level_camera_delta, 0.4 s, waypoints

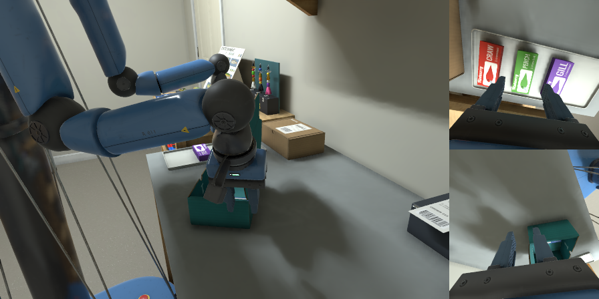R 14 316 500, 7 94 34, -98 -1 21, 34. L -27 348 1080, 1 100 -1, -94 0 -34, 70. Base. Camera 449, -2 38 93, 100 6 0

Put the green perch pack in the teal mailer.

R500500500 L504579504500501500500 B500500500
